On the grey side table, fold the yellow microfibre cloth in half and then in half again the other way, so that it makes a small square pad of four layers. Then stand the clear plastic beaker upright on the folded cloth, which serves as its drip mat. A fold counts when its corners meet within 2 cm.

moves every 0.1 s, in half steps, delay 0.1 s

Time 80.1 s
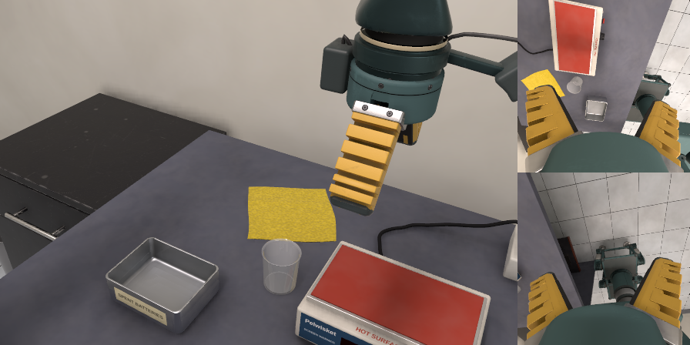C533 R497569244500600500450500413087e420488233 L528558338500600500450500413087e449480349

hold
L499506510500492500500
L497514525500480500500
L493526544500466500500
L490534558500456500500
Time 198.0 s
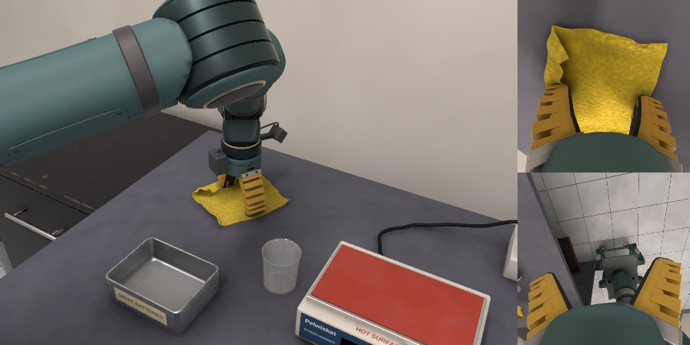C533 R497569244500600500450500414087e419488233 L495632429500600500550501413070e491538358

hold
hold
L497504503500500500503
L497506506500500500507
L496508507
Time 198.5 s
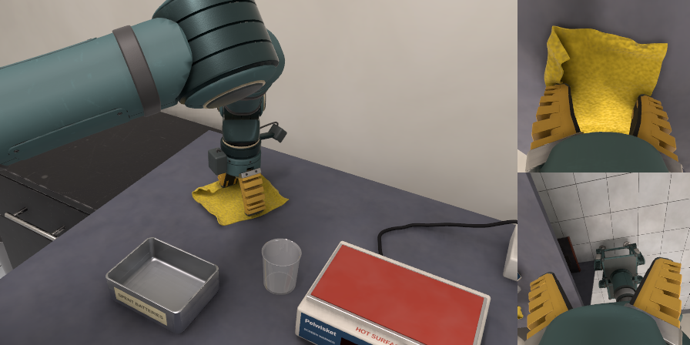C533 R497569244500600500450500414087e419488233 L495632429500600500550500413070e491538358

L496510507500500500510
L496510507
L497504508500500500503
L496506507500500500500
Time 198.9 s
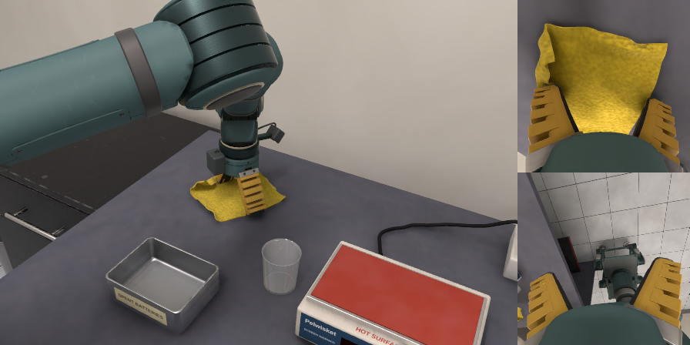C533 R497569244500600500450500414087e419488233 L494633431500600500550501413084e491539359

L496504507500500500503
L497504506
L497504506
hold
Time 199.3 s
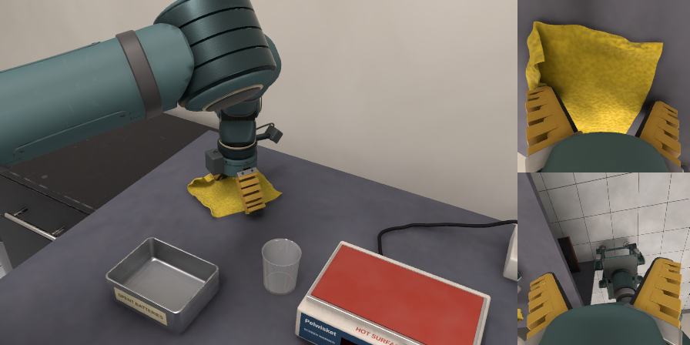C533 R497569244500600500450500414087e419488233 L493634432500600501550501413087e491540360

hold
hold
L500488500
L500472500
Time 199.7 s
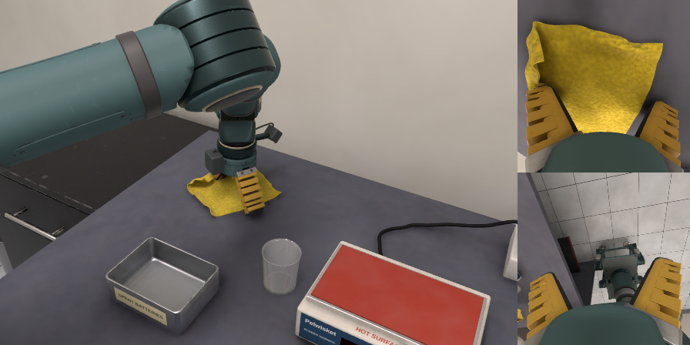C533 R497569244500600500450500414087e419488233 L493634432499600501550501413087e491540360

L497458500
L494452503
L482448510
L472442517
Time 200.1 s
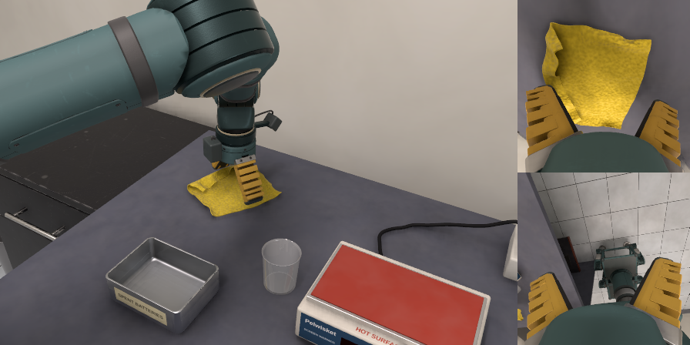C533 R497569244500600500450500414087e419488233 L492625433500600501550501413087e489533360

L463438520
L459438521
L465448519
L475462514
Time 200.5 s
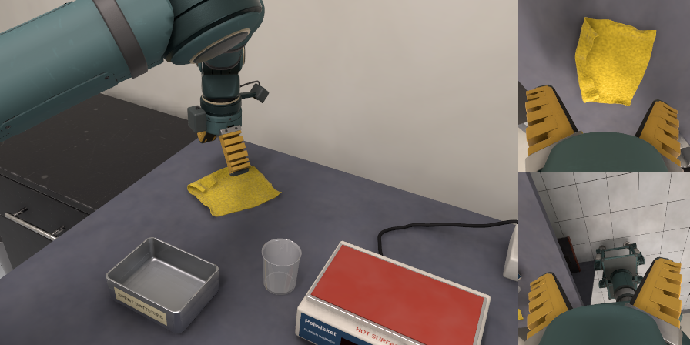C533 R497569244500600500450500414087e419488233 L485614436500600501550501413087e486527361

L487480507
hold
hold
hold
